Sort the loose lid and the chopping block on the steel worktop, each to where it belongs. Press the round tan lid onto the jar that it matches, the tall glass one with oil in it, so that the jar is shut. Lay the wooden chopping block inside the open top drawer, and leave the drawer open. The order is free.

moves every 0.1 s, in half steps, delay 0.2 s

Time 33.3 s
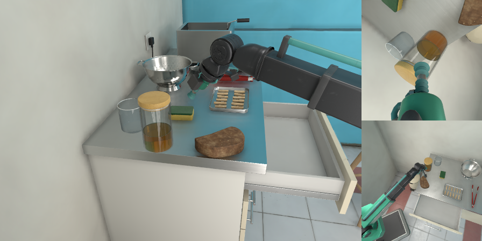C530 R508591437453580537545558432040e547555406

R573588492456506447500
R563592493452506444500
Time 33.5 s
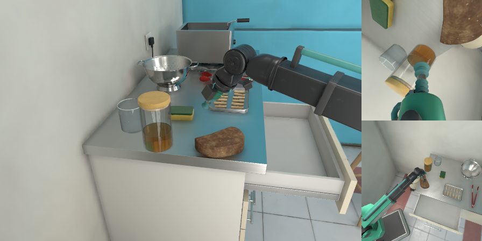C530 R518599436461586532548549427040e555561405

R547584493459504453500
R525564497473502469500
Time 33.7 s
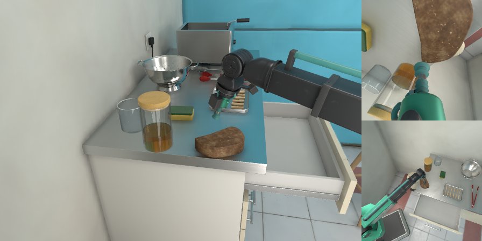C530 R525609436480597517554525419040e554565410

R510538499488500485500
R502516500
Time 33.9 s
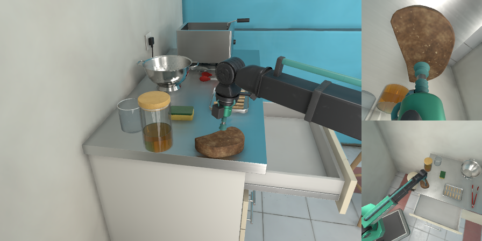C530 R530618435495600503555505417040e551571416

hold
hold
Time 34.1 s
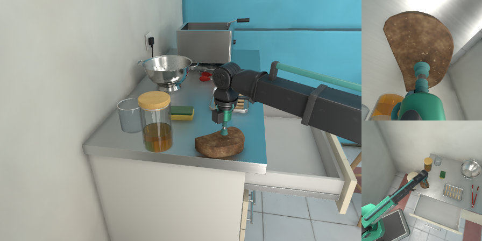C530 R530621435500600500555500417040e549575418

R500500500
R500502500500500500460
R498506500
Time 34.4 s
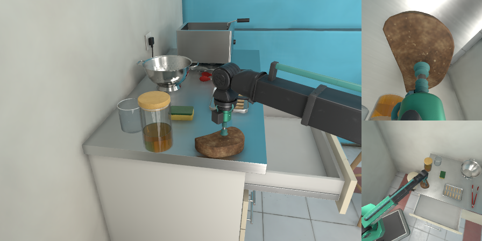C530 R530621435500600500555500417040e549575418

R498510500
R498512500
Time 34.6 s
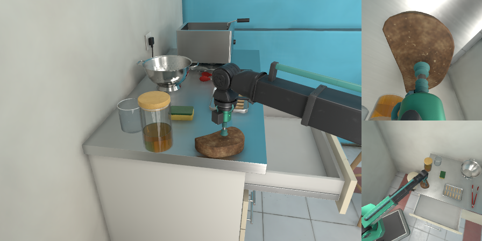C530 R530622435500600500555500417040e549575418

R498512500
R498512500
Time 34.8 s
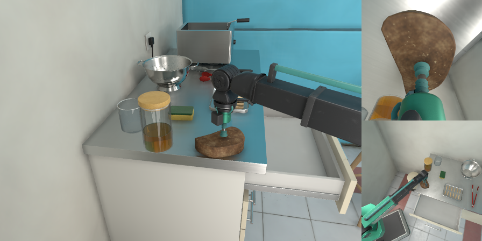C530 R530623435500600500555500417000e549576418

R500510500
R500510500
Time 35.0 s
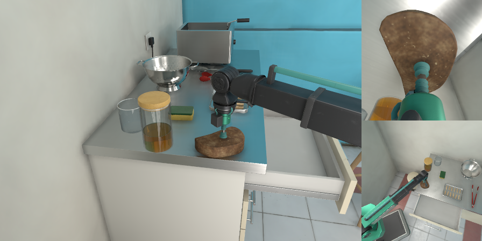C530 R530624435500600500555500417000e549577418

R500500500
hold
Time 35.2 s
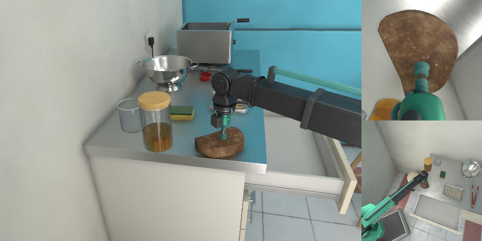C530 R530625435500600500555500417000e548578418

hold
hold
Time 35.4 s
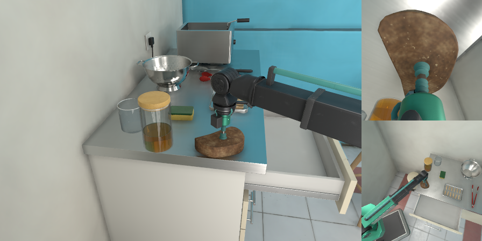C530 R530625435500600500555500417000e548578418

hold
hold
R514482504
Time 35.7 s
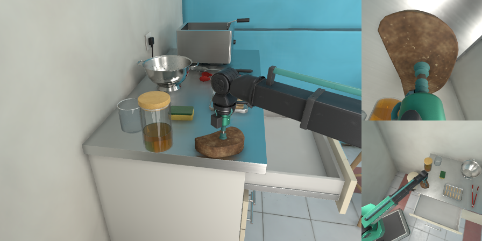C530 R530625435500600500555500417000e548578418

R531462508
R561452515500492500500
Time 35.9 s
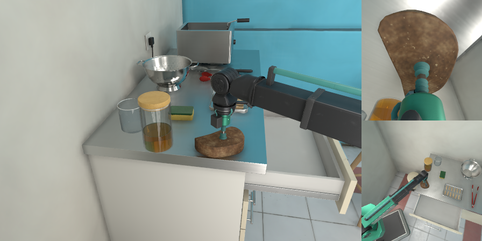C530 R530625435500600500555500417000e548578418

R584450522500482500500
R600454527500474500500
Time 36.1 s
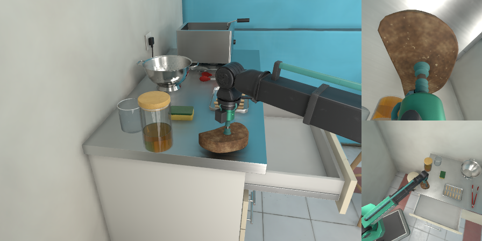C530 R534620436500600500556500417000e552575419

R606460528500466500500
R608472528500462500500
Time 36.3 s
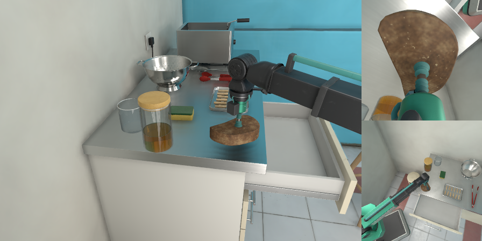C530 R545615439500600500563500422000e560570421

R610484528500462498500
R611502529500462498500
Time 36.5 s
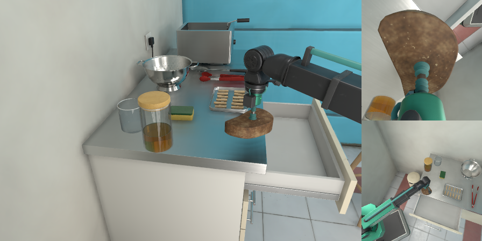C530 R556611442499600500573500431000e570567423

R608520528500462500500
R598544525500462500500
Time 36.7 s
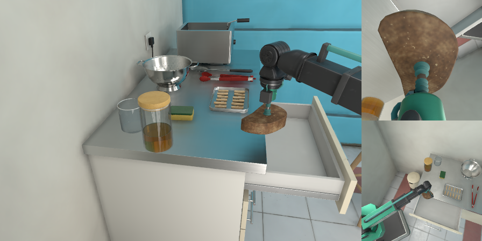C530 R569610445500600499582500443000e581565425

R584564522502462500500
R568584518502468500500
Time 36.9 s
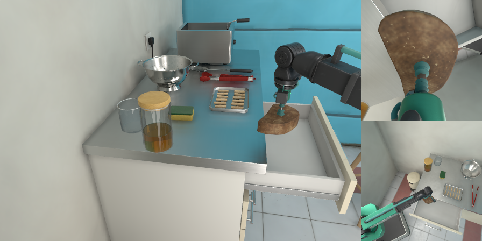C530 R581614448500600499590500456000e592568427

R557596514500476498500
R543604511
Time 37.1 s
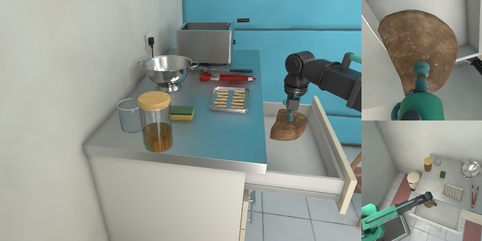C530 R589622450500600500595500468000e600574429

R531608508
R522606504
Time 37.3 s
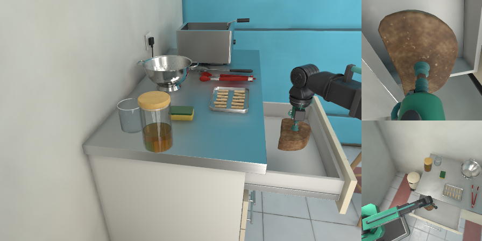C530 R595633452500600500597500476000e605583430

R514594502500502500500
R508574501
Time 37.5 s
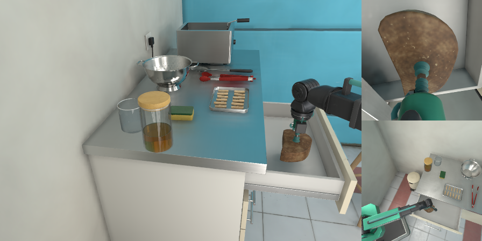C530 R598646453500600499597499476000e608593430

R502552500
R500532500
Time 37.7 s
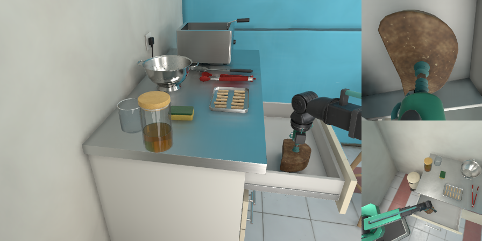C530 R600656453501600499597499475000e610603431

R500518500
R500508500
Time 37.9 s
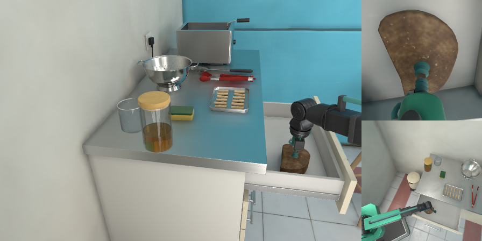C530 R600661453501600500597499475000e610608431

hold
hold
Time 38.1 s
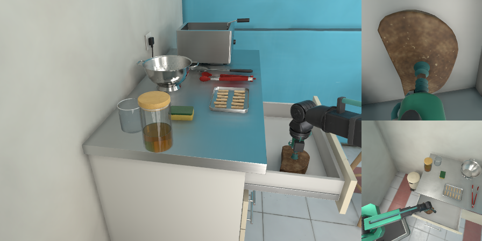C530 R600662453500600500597500475000e610610431

R500508500500500500530
hold
hold
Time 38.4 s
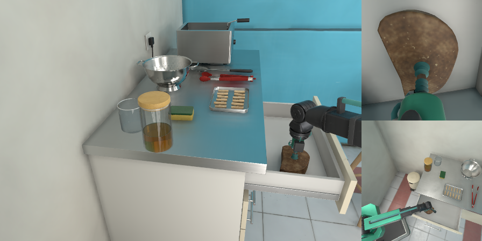C530 R600662453500600500597500475000e610610431

hold
hold
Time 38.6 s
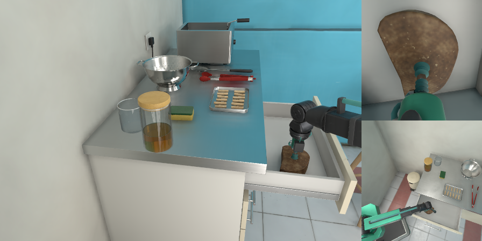C530 R600663453500600500597500475040e610610431

hold
R500488500502500502500
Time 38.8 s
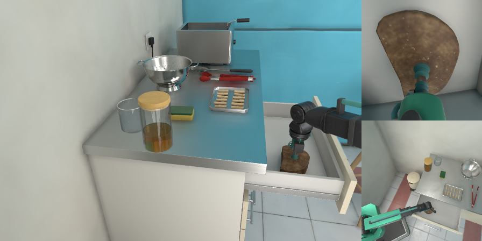C530 R600663453500600500597500475040e610610431

R500468502506500503500
R500442504513500506500
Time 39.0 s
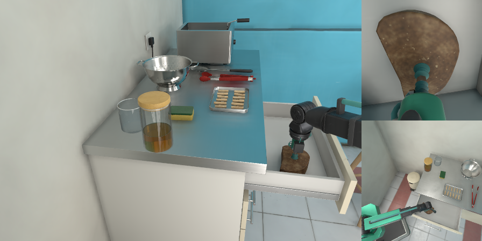C530 R600663453500600500597500475040e610610431

R497416508525500513500
R495398509534500518500
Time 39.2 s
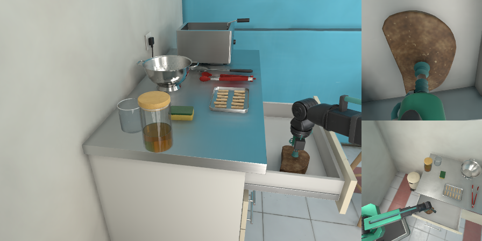C530 R599658453499600503597502475040e611608430

R495394509540500519500
R495392511544500519500
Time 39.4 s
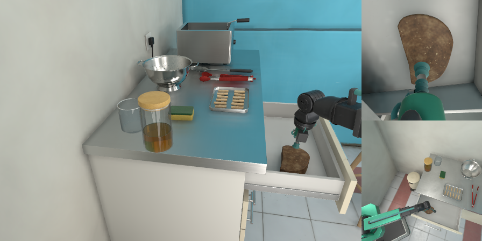C530 R599648454493599514596510476040e612600426

R495388511546500521500
R495392509544500521500
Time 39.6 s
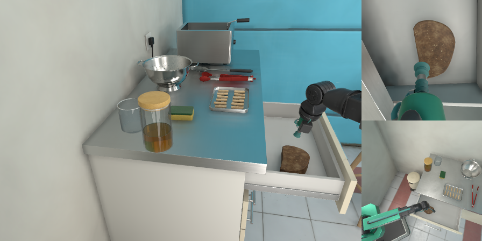C530 R598636455486594530595521478040e615592420

R495396509544500521500
R497414510536500518500
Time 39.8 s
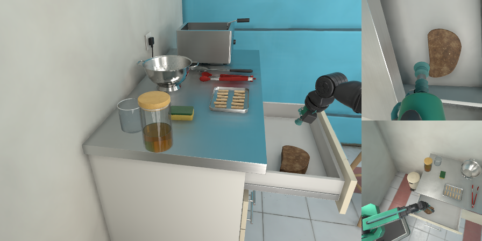C530 R598624456479587545593532483040e618584414

R497438508527500513500
R497464506515500508500
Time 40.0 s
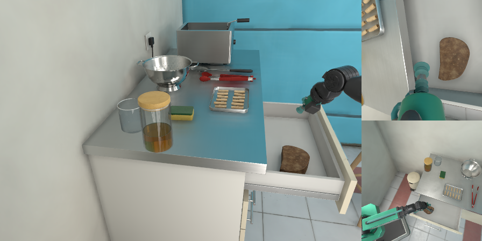C530 R597613457473577558591541488040e621579408

R498484502
hold
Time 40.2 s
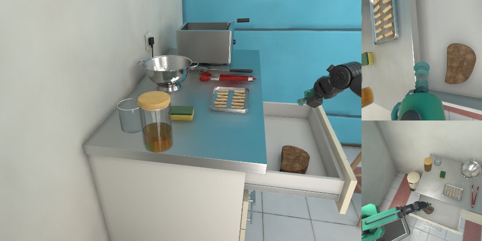C530 R597607458470571564589545492040e622576405

hold
hold
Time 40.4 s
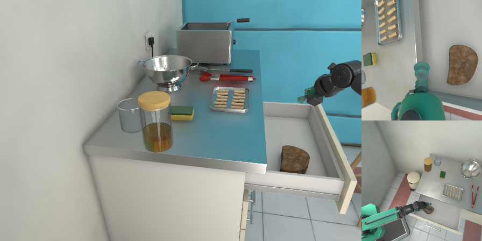C530 R597606458469570564588546492040e623575405

hold
hold
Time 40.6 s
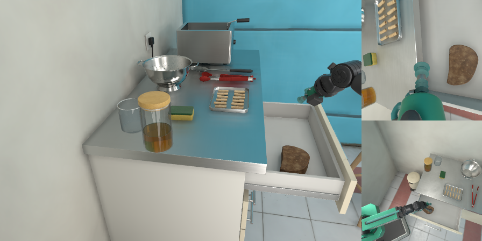C530 R597606458469570564588546492040e623575405

hold
hold
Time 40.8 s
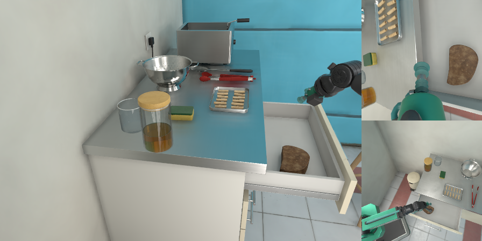C530 R597606458469570564588546492040e623575405

hold
hold
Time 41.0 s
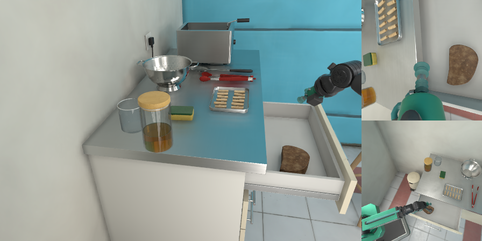C530 R597606458469570564588546492040e623575405

hold
hold
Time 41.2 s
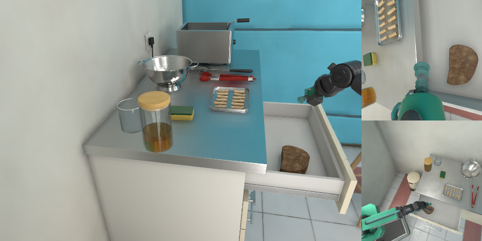C530 R597606458469570564588546492040e623575405

done
